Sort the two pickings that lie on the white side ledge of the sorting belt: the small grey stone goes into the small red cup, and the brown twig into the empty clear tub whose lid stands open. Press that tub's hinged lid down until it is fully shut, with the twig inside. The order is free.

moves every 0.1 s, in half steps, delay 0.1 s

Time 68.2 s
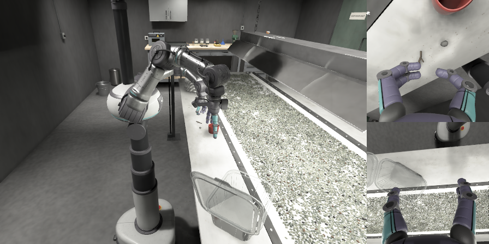C528 R523584394500600500494500600083t500450596i508549597m492549597e483534432 L525631519500600500439500421020t500517584i508485585m492485585e490572558

L500518520500508500500m500499500
L500510511500504500500
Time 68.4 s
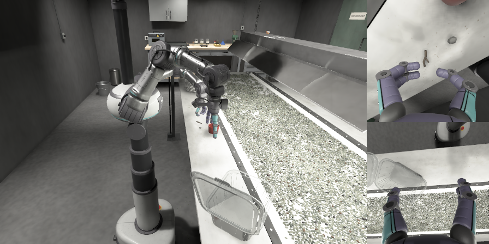C528 R523584394500600500494500600083t500450596i508549597m492549597e483534432 L525635522500600500435500424022t500517584i508484585m492484585e489573560

hold
hold
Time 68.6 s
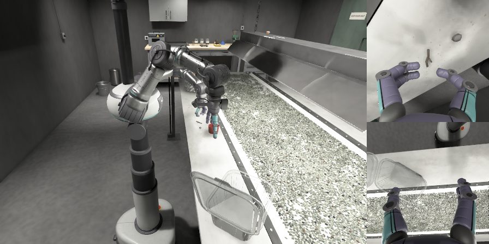C528 R523584394500600500494500600083t500450596i508549597m492549597e483534432 L525636523500600500434500425022t500517584i508484585m492484585e488574560

hold
hold
L497518499
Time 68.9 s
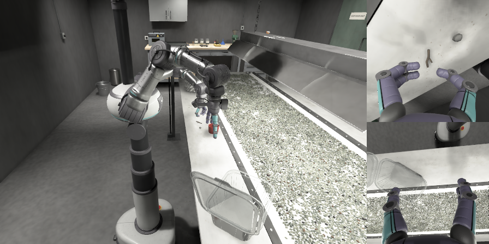C528 R523584394500600500494500600083t500450596i508549597m492549597e483534432 L526636523500600500434500425022t500517584i508484585m492484585e488574560

L497538499
L497550499
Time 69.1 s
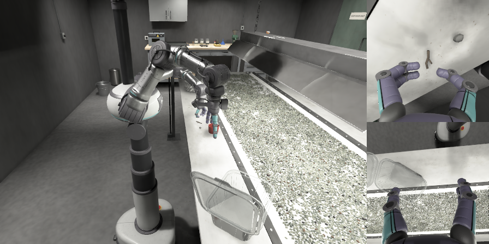C528 R523584394500600500494500600083t500450596i508549597m492549597e483534432 L525639523500600500434500425022t500517584i508484585m492484585e489575560

L499552498
L499540498
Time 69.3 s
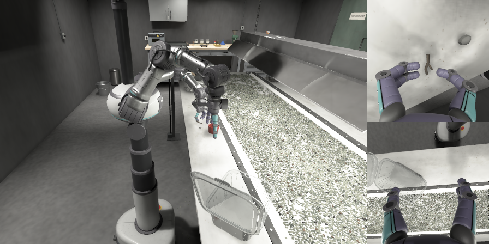C528 R523584394500600500494500600083t500450596i508549597m492549597e483534432 L525644523500600500434500425022t500517584i508484585m492484585e490577559

L500526500
hold
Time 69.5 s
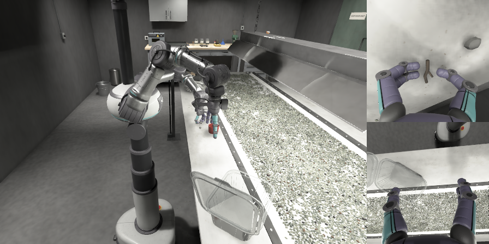C528 R523584394500600500494500600083t500450596i508549597m492549597e483534432 L525648523500600500434500425022t500517584i508484585m492484585e491579559

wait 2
L500502500t500496500i500503500m500503500
Lt500495500i500505500m500505500
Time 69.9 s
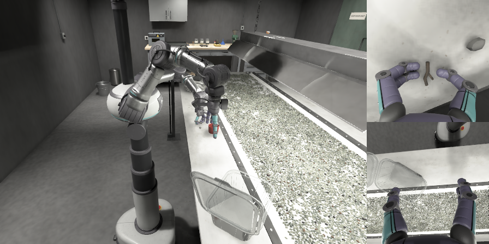C528 R523584394500600500494500600083t500450596i508549597m492549597e483534432 L525649523500600500434500425022t500517584i508484584m492484584e491580558

hold
Lt500497500i500505500m500504500
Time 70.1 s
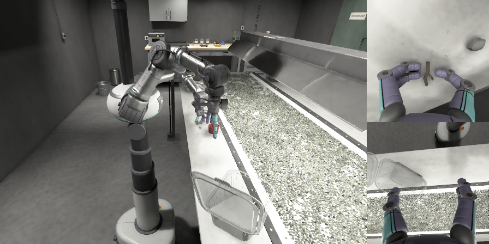C528 R523584394500600500494500600083t500450596i508549597m492549597e483534432 L525649523500600500434500425016t500514583i508487584m492487584e491580558

Lt500498501i500504501m500504501
Lt500498501i500504501m500504501
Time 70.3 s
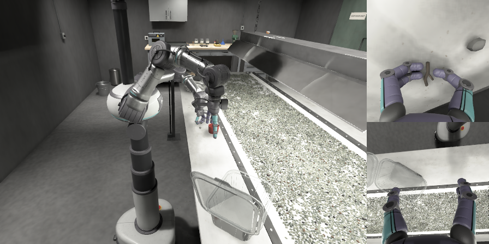C528 R523584394500600500494500600083t500450596i508549597m492549597e483534432 L525649523500600500434500425012t500512583i508489584m492489584e491580558

Lt500497501i500504501m500504501
Lt500497500i500505500m500505500
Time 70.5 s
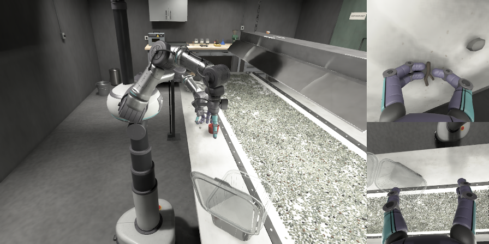C528 R523584394500600500494500600083t500450596i508549597m492549597e483534432 L525649523500600500434500425009t500511584i508492585m492491585e491580558

Lt500496500i500505500m500505500
Lt500501500i500505500m500503500
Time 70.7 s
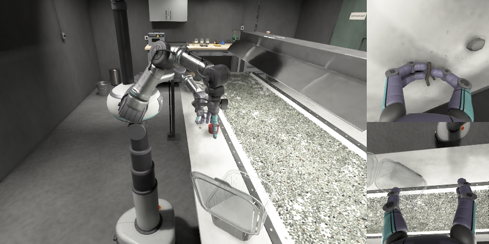C528 R523584394500600500494500600083t500450596i508549597m492549597e483534432 L525649523500600500434500425005t500510584i508494585m492493585e491580558

Lt500499499i500501499m500501499
Lt500496497i500502498m500503498
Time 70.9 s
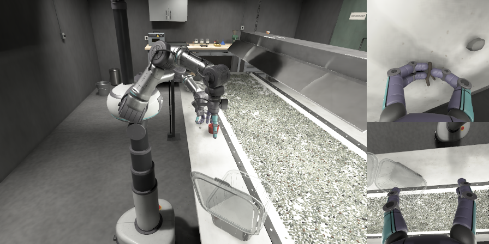C528 R523584394500600500494500600083t500450596i508549597m492549597e483534432 L525649523500600500434500425004t500510584i508495585m492494585e491580558

Lt500493495i500503497m500504497
Lt500494496
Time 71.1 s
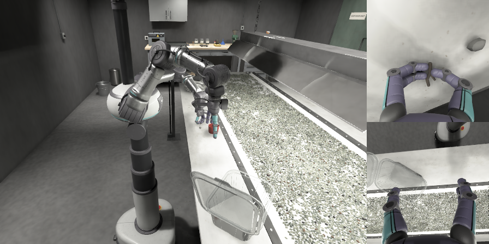C528 R523584394500600500494500600083t500450596i508549597m492549597e483534432 L525649523500600500434500425004t500510583i508495584m492494584e491580558

L498494501t500493497i500504498m500505498
L498484501
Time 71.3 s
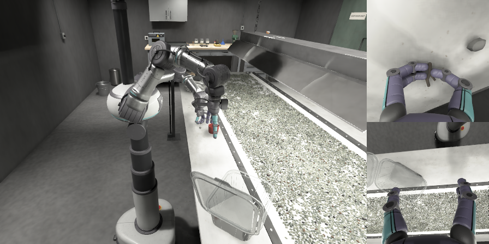C528 R523584394500600500494500600083t500450596i508549597m492549597e483534432 L525649523500600500434500425004t500509583i508495584m492494584e491580558

L499466492i500505498
L498446479
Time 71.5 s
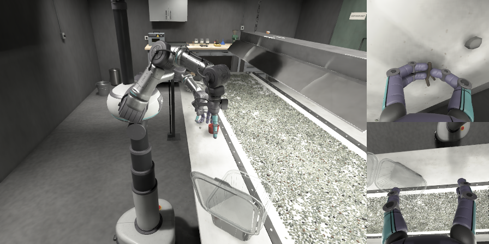C528 R523584394500600500494500600083t500450596i508549597m492549597e483534432 L525647523500600500434500425003t500509584i508494584m492494585e491579559

L494448455
L487468423501500502500
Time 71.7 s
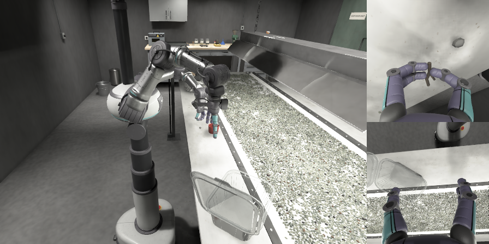C528 R523584394500600500494500600083t500450596i508549597m492549597e483534432 L525641520500600500434500425003t500509584i508494585m492494585e490577558

L484486400
L485496393
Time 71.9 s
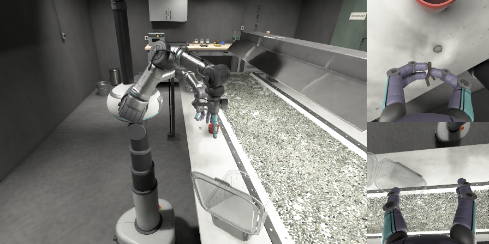C528 R523584394500600500494500600083t500450596i508549597m492549597e483534432 L523638511500600500434500425003t500509584i508495585m492494585e493574554

L485502393
L483506394e534514421
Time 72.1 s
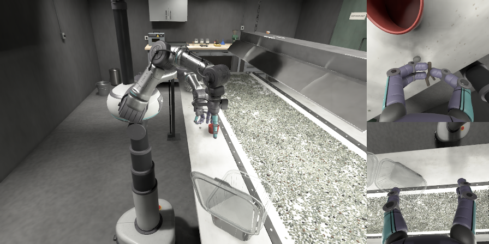C528 R523584394500600500494500600083t500450596i508549597m492549597e483534432 L522638499499600501434500425003t500509584i508495585m492494585e498574547

L485520409e526524428
L489542433e518530440
